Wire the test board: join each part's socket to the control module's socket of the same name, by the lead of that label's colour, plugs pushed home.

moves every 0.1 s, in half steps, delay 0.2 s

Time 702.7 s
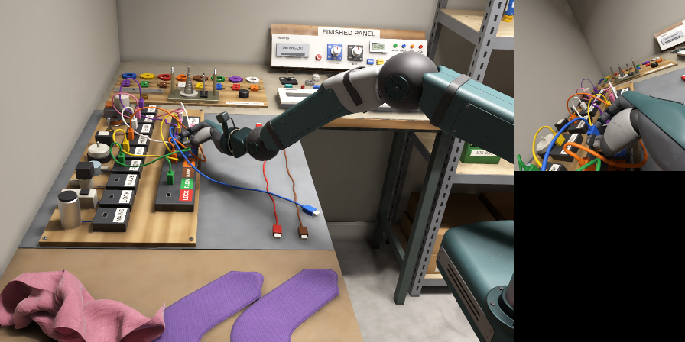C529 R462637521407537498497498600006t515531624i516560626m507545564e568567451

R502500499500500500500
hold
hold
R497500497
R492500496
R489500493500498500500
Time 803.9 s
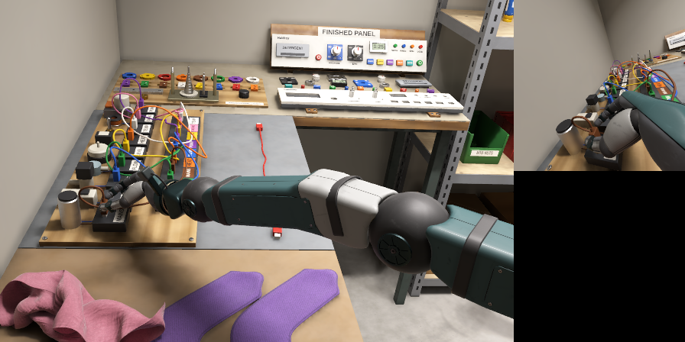C529 R437636453413548497495497600012t517528624i516567626m507543567e553589373

Rm500500502
Rm500500502
Rm500500502
Rt499503500i500496500m500501503
hold
Rt500503500i500496500
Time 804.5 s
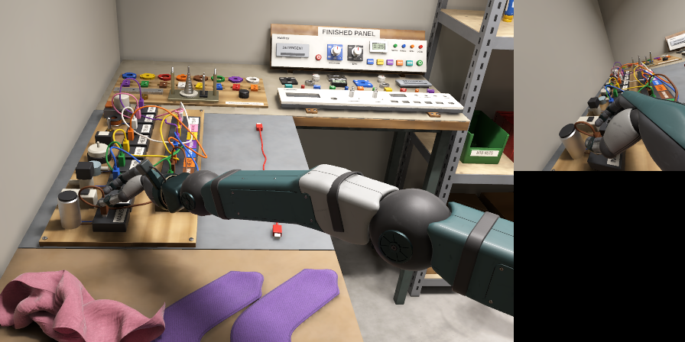C529 R437633453413549497495497600012t515528624i515566625m506543573e553588373

Rt500503500i500496500
Rt500503500i500496500
Ri500496500
Rt500503500i501496500
Rt500503500
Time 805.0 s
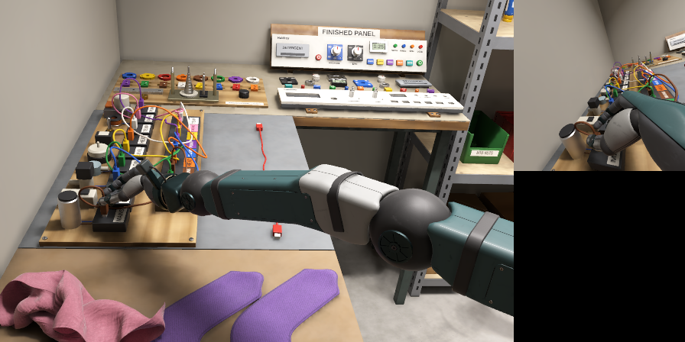C529 R437633453413549497495497600004t515532624i516560625m506544574e553588373

Rt500503500i500498500
Rt500501500i500498500
Rt501506499i501493498m500500498
Rt500501500i500498500m500500499
Rt500506498i501494498m500500498
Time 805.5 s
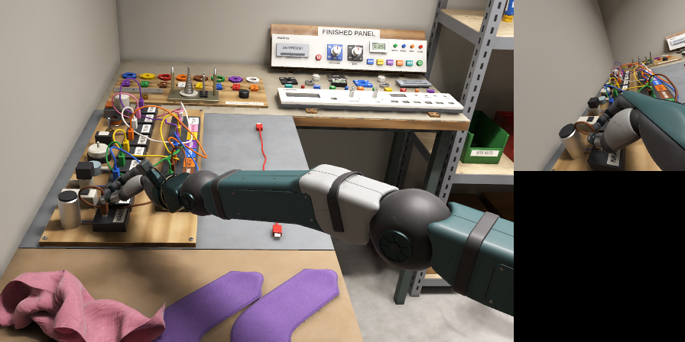C529 R437633453413549497495497600000t515536624i516556625m506544574e553588373

Rt501509497i502491497m500500497
Rt500505499i501495499
Rt500504499i500496499m500500497
R501500497m500500497
R501504497t500504499i500497499m500500497
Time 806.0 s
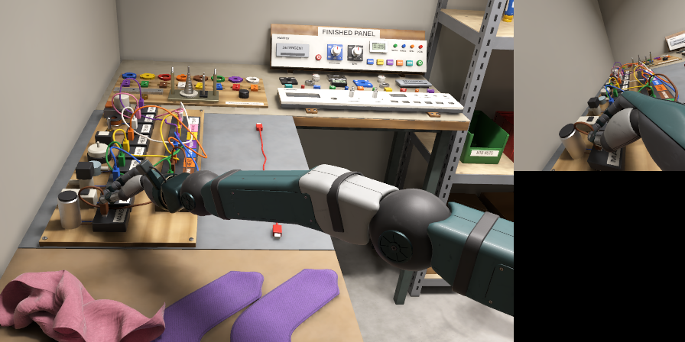C529 R437633453413548497495497600000t516537624i517553625m506544571e553588373

R499506498t500503499
R500512500
R500518500
R502522499i500498499m500500501
R500528500t498502500i500499500
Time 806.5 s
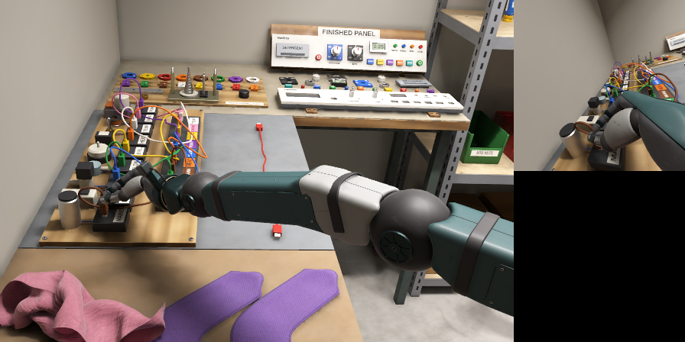C529 R437634453412548497495497600000t517537624i516553625m506544567e553588373

R500528500m500500502
R500532500
R502534499
R501530497m500500501
R499530498
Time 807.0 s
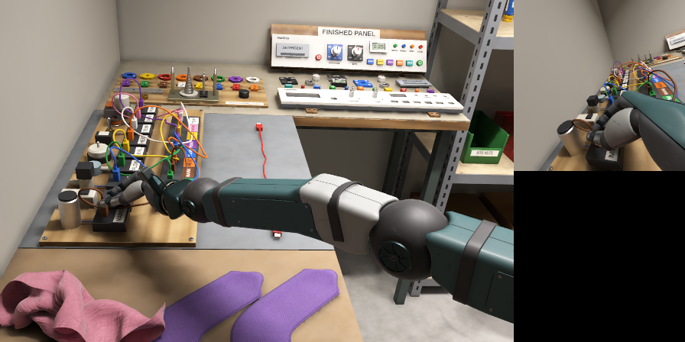C529 R437636453412547497495496600000t518537624i517554626m506544569e553592373

R497528499m500500502
R497524499
R499516498
R499508496
R497500497m500500501
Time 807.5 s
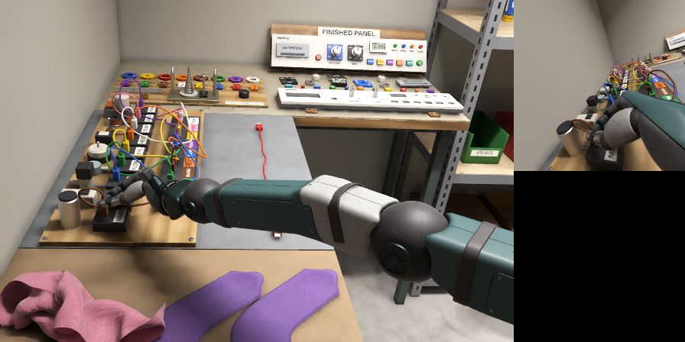C529 R437636453412547497495497600000t518537624i517554626m506544571e553591373

R499500498
hold
R500502500
hold
hold
Rt499498500i500501500m500500501
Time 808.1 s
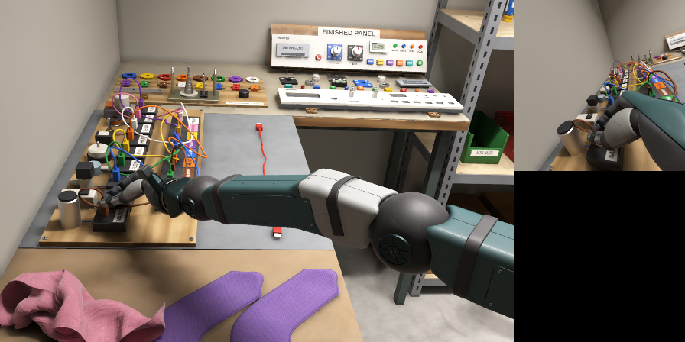C529 R437636453413548497495497600000t517537624i516555626m506544572e553589373

R500500500t498494500i499506500
Rt498491500i499510500m500500502
Rt499492500i499510499
R500498500
R502494499i500503500
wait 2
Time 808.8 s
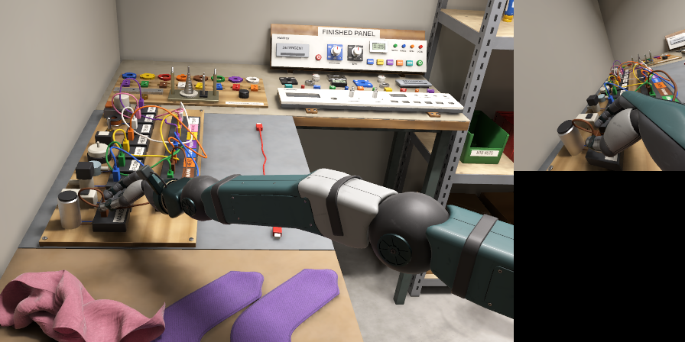C529 R437636453413549497495497600011t515528624i515565625m507544574e553589373

hold
R504496500t500498500i500501500
R511490502500502500500
R522480501t500499500
R532474499500502500500
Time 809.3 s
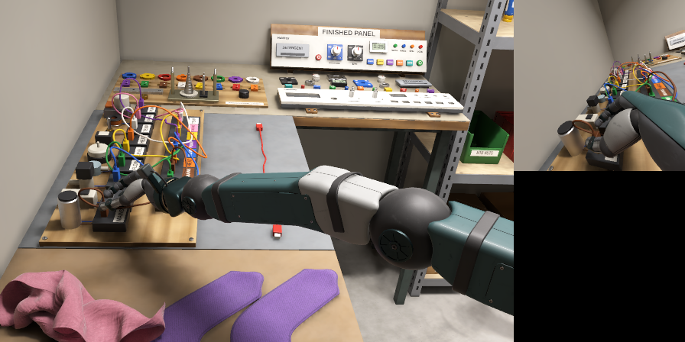C529 R438635453413549497495497600013t515527624i515566626m507544574e553587373

R551462498500504500500
R571454497500506500500
R592446496500508500500
R609442494499510498500
R614442492499510498500
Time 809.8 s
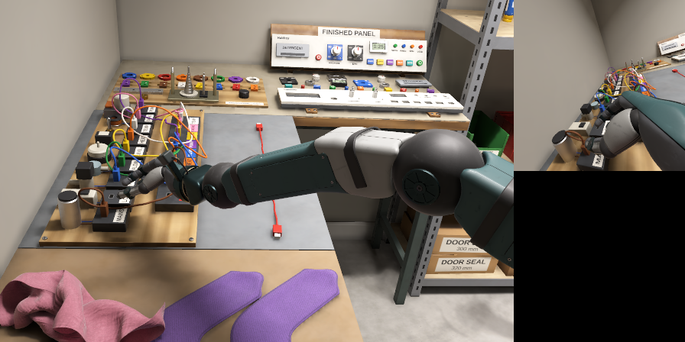C529 R452625453412548501499497600014t515526624i515567625m507544574e560558373

R615444490497510499500
R614448486493512498500
R609450477485512495500
R585464454464512490500
R557482430443514485500
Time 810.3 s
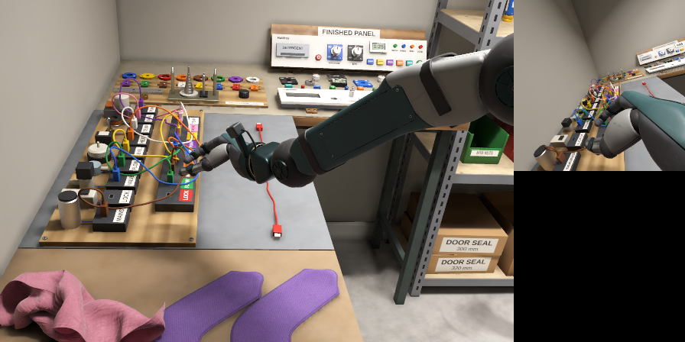C529 R479612450413548508508499600014t515526624i515567625m507544574e573535368

R533496415433516480500
R521500413433518475500
R516502411434522471500
R516502411436524466500
R513502408439526463500
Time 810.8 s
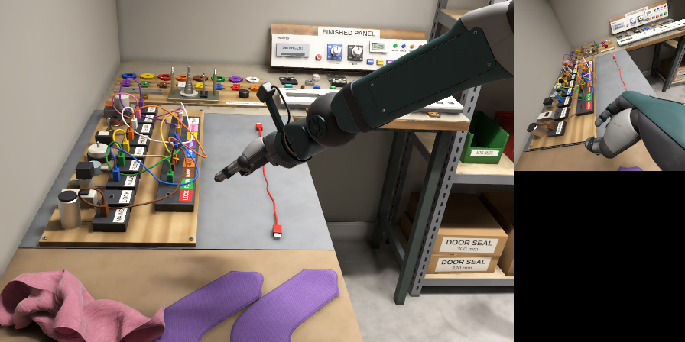C529 R495608432421561494525542587014t515526624i515567626m507544574e584519355

R512504406444528457500
R512504406449528453500
R514502405453528447500
R512504406460528442500
R512504406465528438500
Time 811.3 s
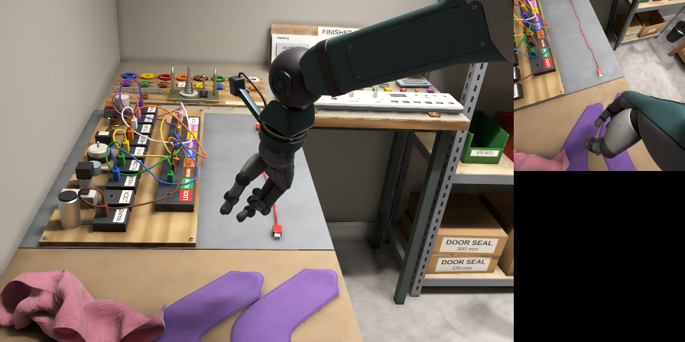C529 R500609407441576475562563547014t515526624i515567626m507544574e580520352

R512504404471524434500
R513504408478520434500
R510504424487516441500
R508504442493510451500
R505502468496504472500
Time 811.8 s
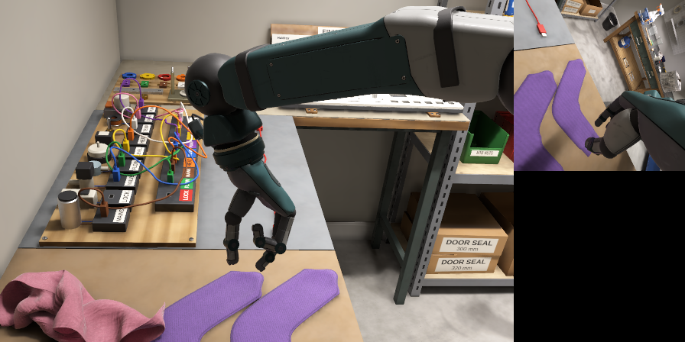C529 R505610381480590461596526512014t515526624i515567626m507544574e564532352

hold
R503500501499500498500
hold
hold
B500500492
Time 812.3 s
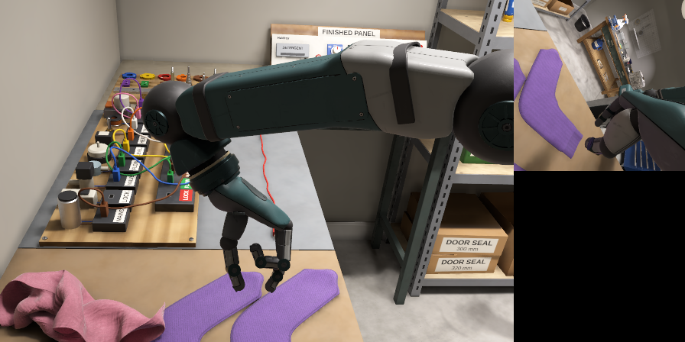C529 R507611373499591459600505507014t515526624i515567626m507544574e557539351

B500500479
B500500462
R501500504 B500500449
B500500438
R503500503 B500500432
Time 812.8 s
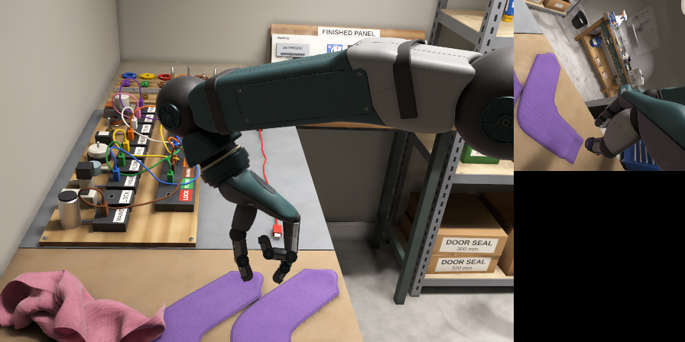C529 R512611382495591459600505499014t515526624i515567626m507544574e562539358

B500500428
R503500501500500500500 B500500428
B500500431
B500500438
B500500449
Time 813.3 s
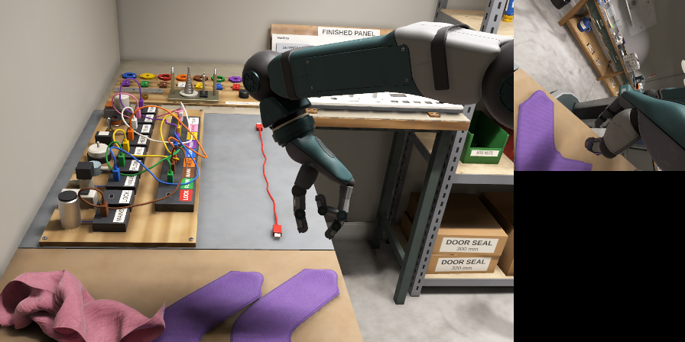C529 R533611407486591461597505476014t515526624i515567626m507544574e574539370

R497500499 B500500461
B500500475
B501500490
R497498497 B506500499
B516500502
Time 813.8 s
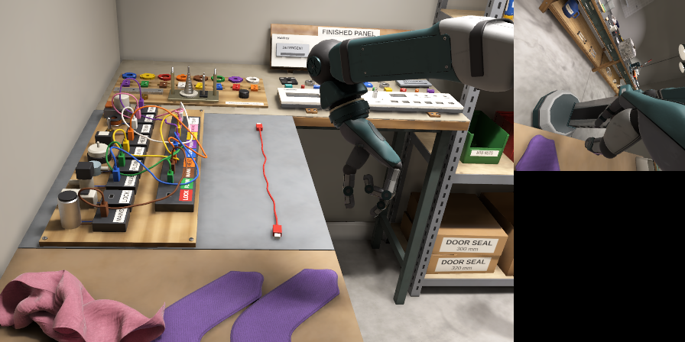C529 R552611422479591464591505459014t515526624i515567626m507544574e586539379

B528500501
B538500501
B547500500
B554500500
B560500500
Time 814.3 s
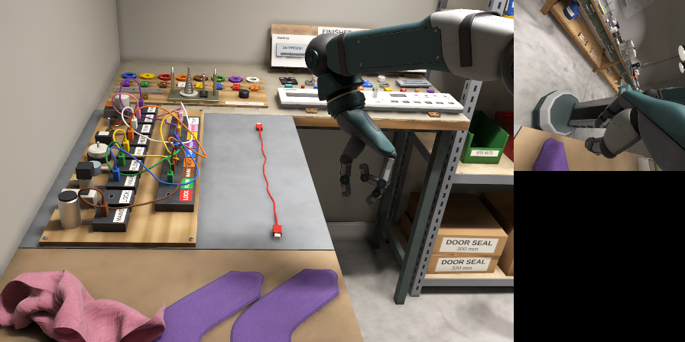C529 R551611432479591464591505460014t515526624i515567626m507544574e585539389

B564500500
B567500500
B568500500
B567500500
B564500500
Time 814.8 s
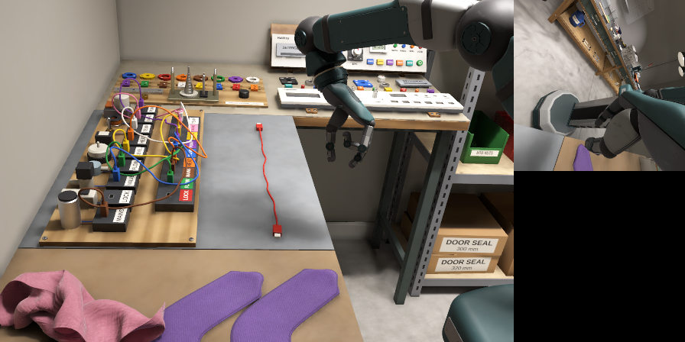C529 R548611468480591464591505460014t515526624i515567626m507544574e582539429

B558500500
B552500500
B544500500
B535500500
B525500500
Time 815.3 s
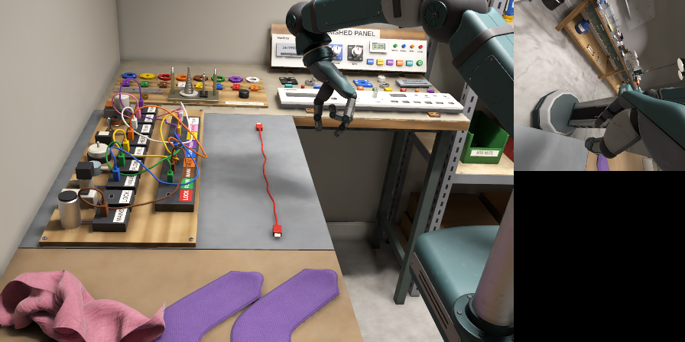C529 R546611500480591464591505460014t515526624i515567626m507544574e580539459

B513500500
hold
hold
hold
hold
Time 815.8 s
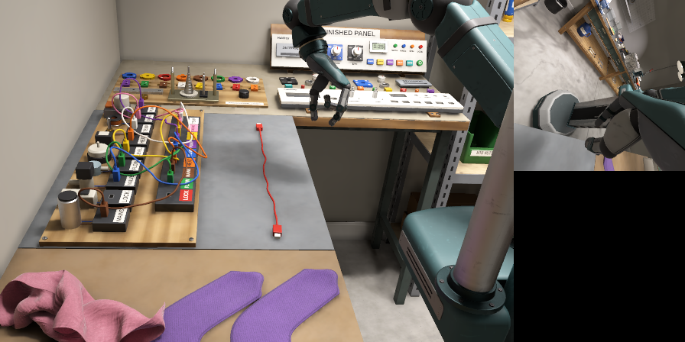C529 R545611509480591464591505460014t515526624i515567626m507544574e580539466

R491510480500496500500
R480520456499490498500
R466532431497484499500
R456542416497478499500
R452546405497476499500
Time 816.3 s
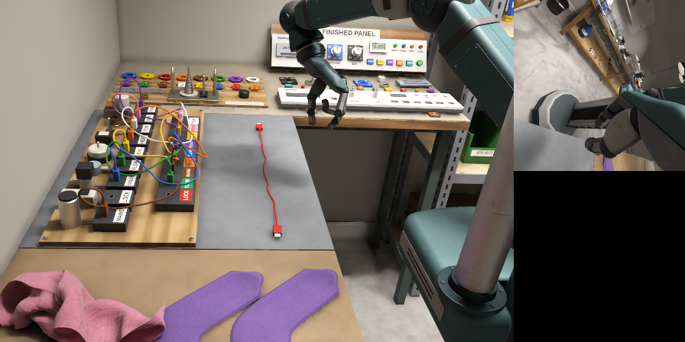C529 R543614503482591463593504464014t515526624i515567626m507544574e577537462

R454546404497476499500
R455548406497474499500
R454548408497474499500
R454546408499474498500
R456544410499474498500
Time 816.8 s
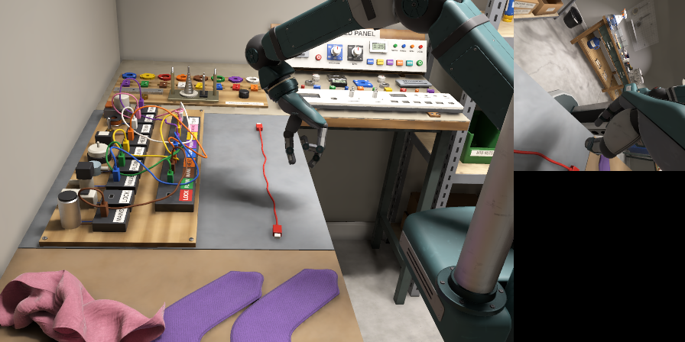C529 R530627477493590458599502487014t515526624i515567626m507544574e566536450

R464538424497478499500
R473530444497482499500
R485516471
R497504492500498500500
hold
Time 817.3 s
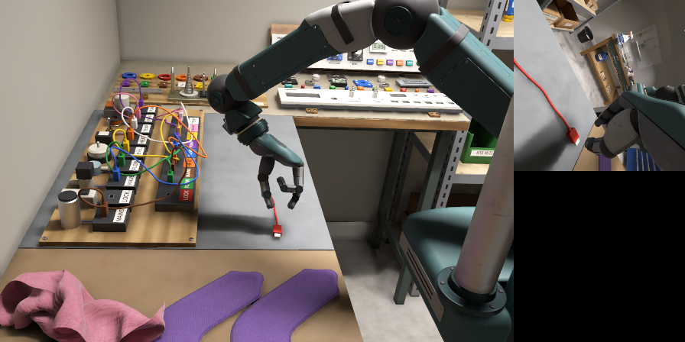C529 R521636457503590456600500506014t515526624i515567626m507544574e558540441

hold
hold
hold
R501510502504504500500
R501522504509508501500
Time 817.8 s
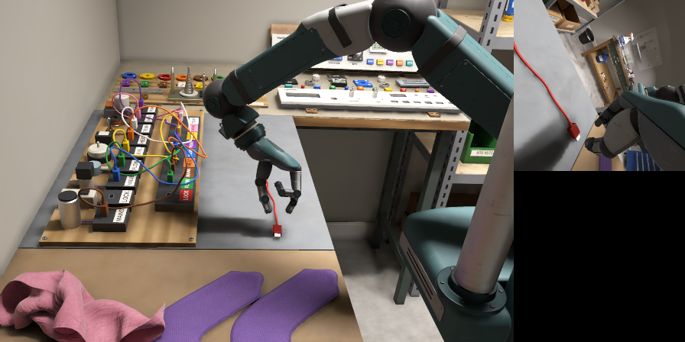C529 R520637456503590457600500507014t515526624i515567626m507544574e558540441

R502532506509510501500
R502536506509510501500
R501534504506508500500
R501526502504504500500
R500518500
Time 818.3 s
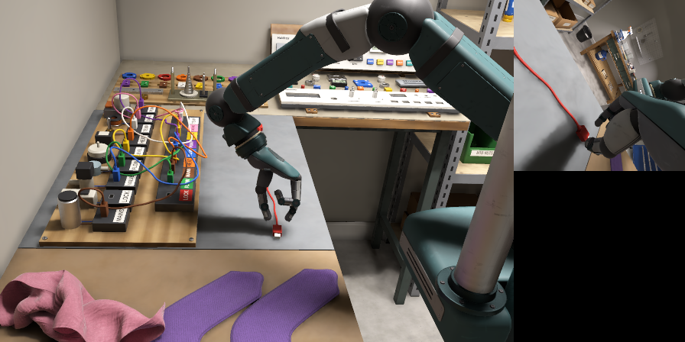C529 R520643457500593462600500501014t515526624i515567626m507544574e557542441

R502514499
R500512500
R500510500
hold
hold
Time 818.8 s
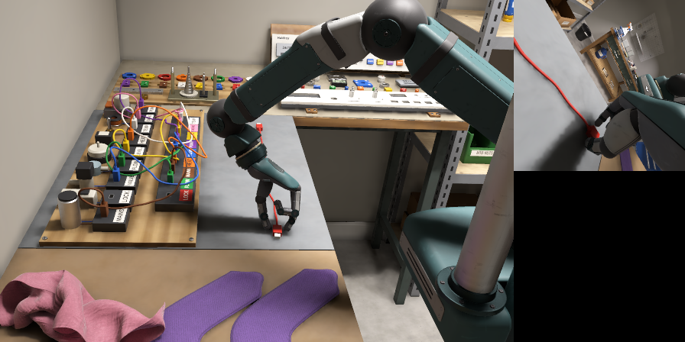C529 R520649458500593464600500499014t515526624i515567626m507544574e555544442

Rt500505500i500495500
hold
Rt500505500i500494500
Rt500504500i501494500
Rt500504500i501493500
Rt500499500i501496499
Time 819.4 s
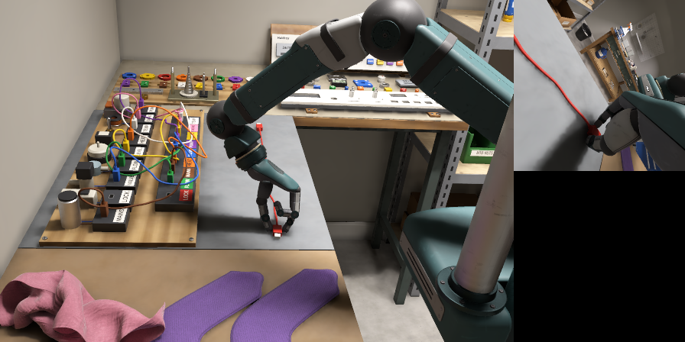C529 R520649458500593464600500499007t515531624i515563626m507544574e555545442

Rt500505498i501492497m500500499
Rt501511496i502487495m500500497
Rt501516495i502485495
Rt501513496i502488496m500500497
Rt501510497i502490497m500500497
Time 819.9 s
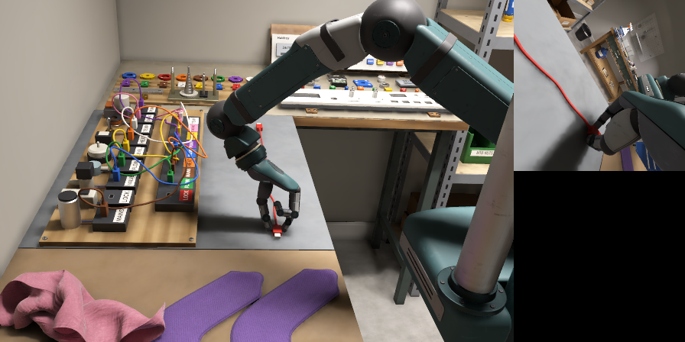C529 R520649458500593464600500499005t515532624i516560625m507544573e555545442

Rt502512496i502488496m500500497
Rt502513496i502487496m500500497
R500500500t501514496i502486495m500500497
R500496500t501509498i502490497m500500497
R500488500t501508498i501492498m500500497
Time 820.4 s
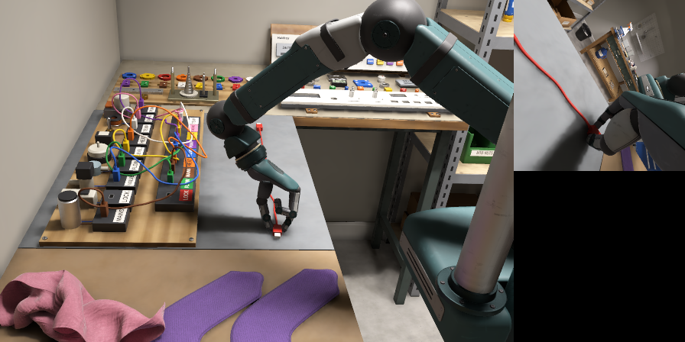C529 R520649458500593464600500499005t515533624i515560625m507544568e555545442

R500472500t501506498i501494498m500500497
R500460504
R490452525501502508500
R481448552501502515500
R472456574503504520500
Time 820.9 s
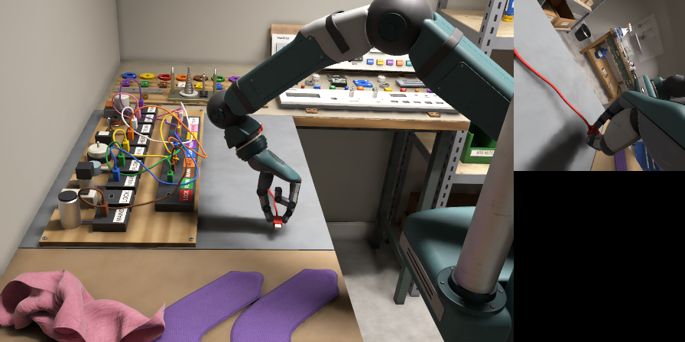C529 R519641460497593464600502498006t515532624i516561625m507544564e558541442

R466466587505504524500
R462470593505502526500t501507498i501493498
R462470593508500527500t501509498i501491498
R463472590510498526500t501510497i502490497m500501499
R461472591510498526500t501511497i502488496
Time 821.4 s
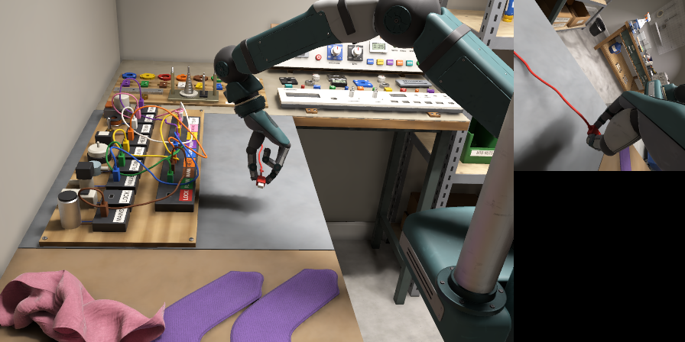C529 R510631483477592468597524497005t516532624i515561625m507544564e562541450

R461472591511498524500t501513497i502487496
R462472588513496523500t501514496i502486495
R468476576512496521500
R475482560510496516500
R485490533505498509500
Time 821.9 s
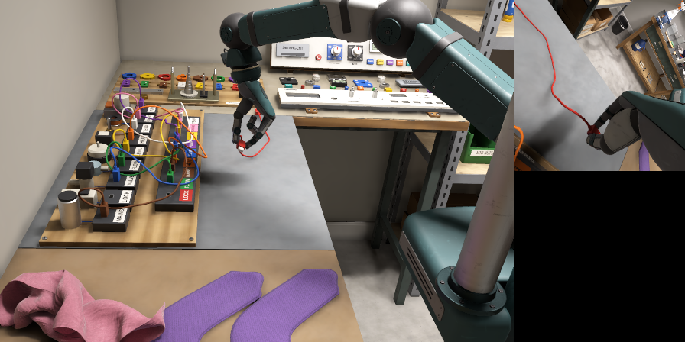C529 R499624507458588476590544503005t515533624i516560625m507545563e563549458

Rt501512496i502488496
Rt501510497i501490497
Rt501506498i501494498
hold
Rm500499501 B499500500
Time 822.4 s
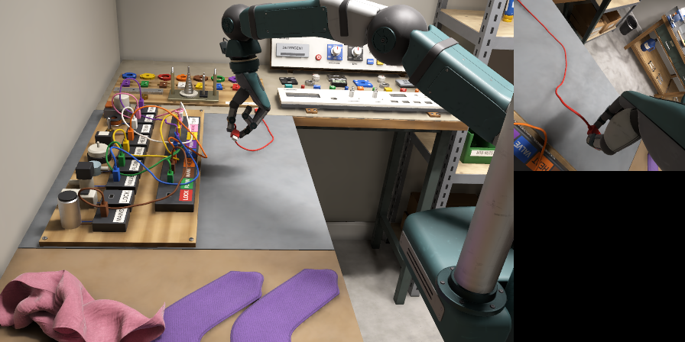C529 R497622511455587477588547505005t515533624i515560626m507545563e563551460

B492500500
B479500500
B463500500
B451500500
B444500500
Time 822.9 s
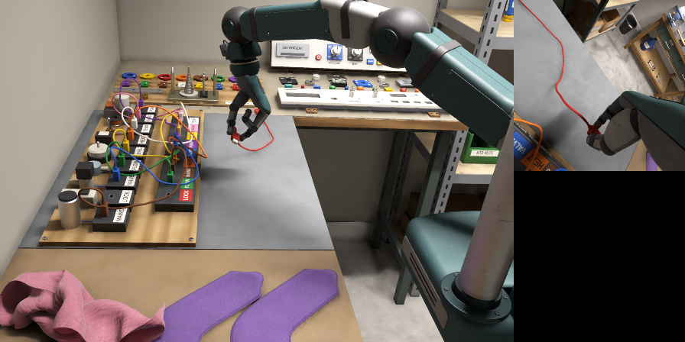C529 R498623503455587477588547505005t516532624i516561625m507544564e563551452

B443500500
B445500500
B452500500
B462500500
B477500500
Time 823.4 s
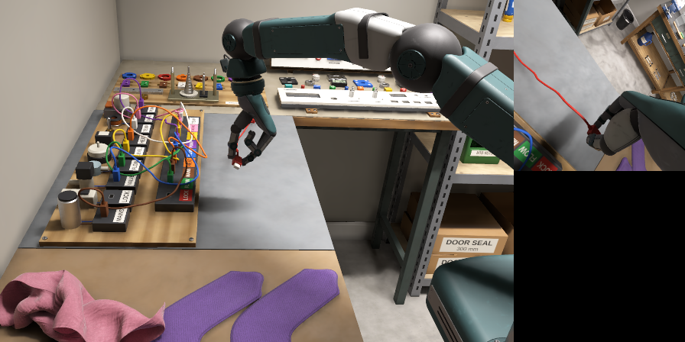C529 R500622476455587478588547505005t516532624i516561625m507544564e565551428

hold
hold
B500500500
hold
hold
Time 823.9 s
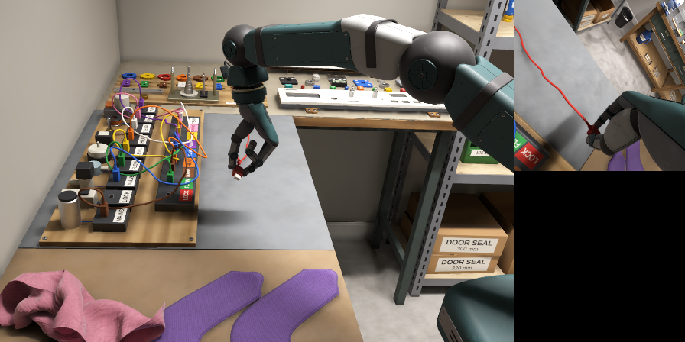C529 R500623468455587477588547505005t516532624i516561625m507544564e566551417

R500500500
hold
hold
hold
hold
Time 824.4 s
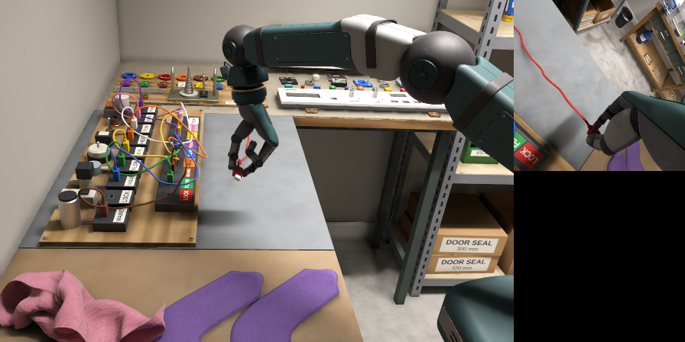C529 R500622468455587478588547505005t516532624i516561625m507544564e566551417

R496498501505494509500
R492496503513488517500
R486492503518482525500i501493498
R483492506524476532500t501509498i501491498
R481492507530474534500t500510497i501490497m500501499
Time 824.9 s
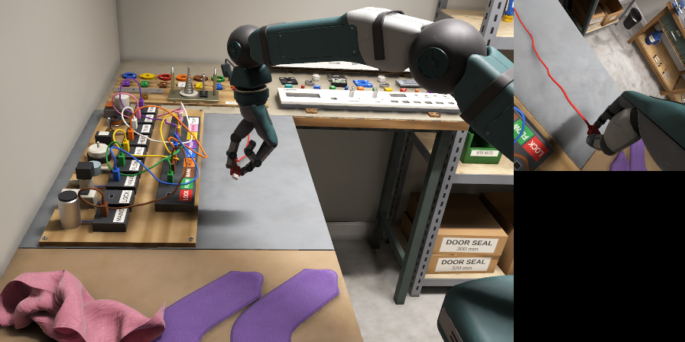C529 R498622468447583480582556516005t516532624i516561625m507544564e569543414

R481490507531474533500t501511497i502488497
R481490507533474533500t501512496i502487495
R479492508535474532500t501514496i502485495
R481496507536474529500
R481498507538476527500
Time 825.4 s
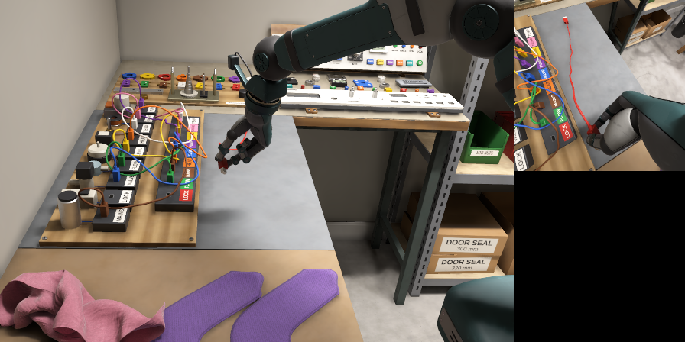C529 R492619470430570486557566548005t516533624i515560625m507545563e576531408

R482502509539478526500
R482506509541478525500
R481510507543478525500
R481514507543480525500
R483514506544484522500
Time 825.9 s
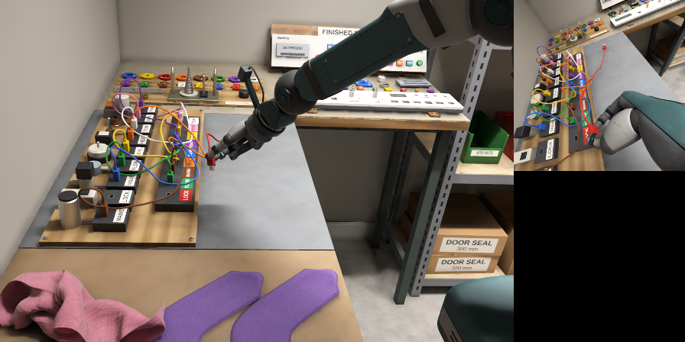C529 R486619472417556492528553580005t516533624i515561626m507545563e579527404

R483514506544484522500
R483516506546486521500t501512496i502487495
R481516505546488521500t501513496i503485495
R484512504540490517500
R489508504531494514500i502486495
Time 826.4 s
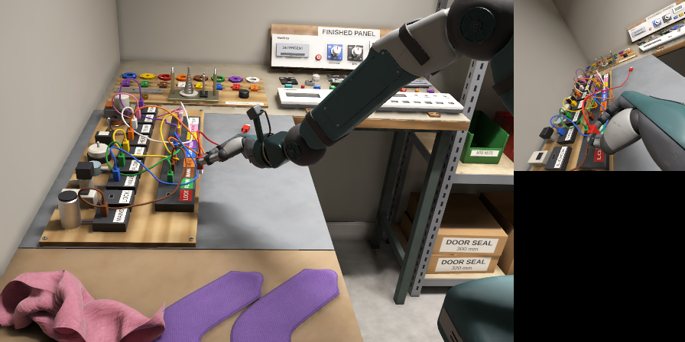C529 R481623474408539499505514599005t516533624i516561625m507545563e573535409

R494504502518498508500t501511496i501488496
Rt500510497i501489497
R500498500501500502500t500506498i501494498
R500498500
R498498501t500506499i501493498m500500501
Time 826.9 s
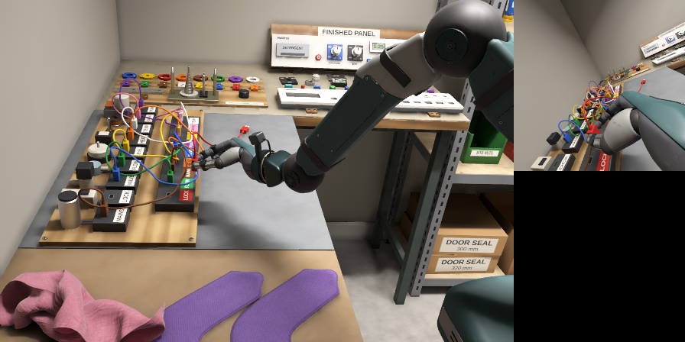C529 R479624475406533502502499600005t516533624i515561626m507545563e570540411

R487492499502498499500
R471488496502496499500
R450494493502494499500
R440506494502494499500
R454526496500496500500
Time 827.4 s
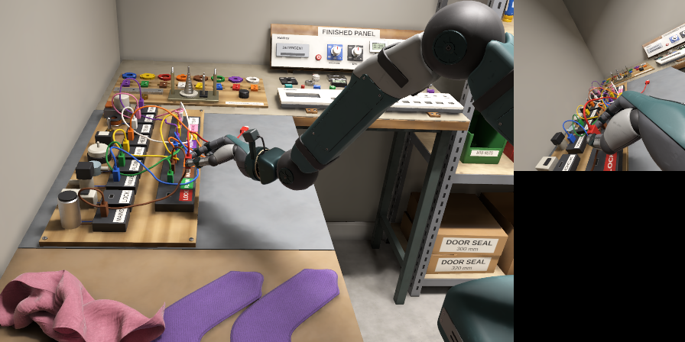C529 R473622474406533500499498600006t515533624i515561626m507545564e568541410

R473542497t500508498i501491498
R489542500500500500500t500506498i501493498
R496534501500500500500i501491498
R500526500
R502520499
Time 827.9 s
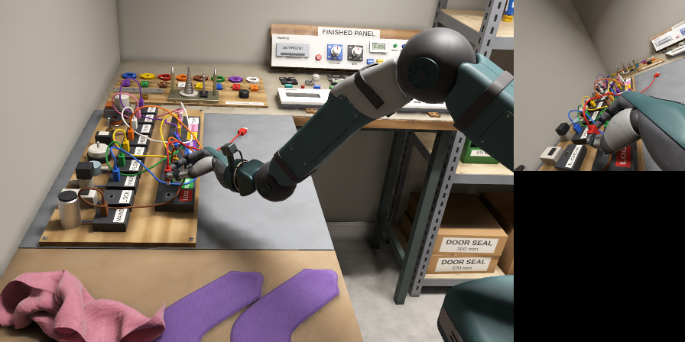C529 R466631473406533497496498600006t515532624i515561626m507545564e563549412

R502516499
R500512500
R500506500
hold
hold
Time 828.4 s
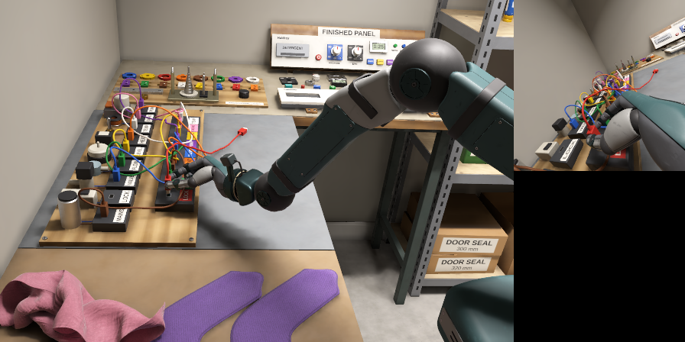C529 R465635473406533497496498600006t515532624i515560626m507545564e562553413

R501504504
R501508504
R501508502
R501504502498500501500
R500504500
R500504500500500500500
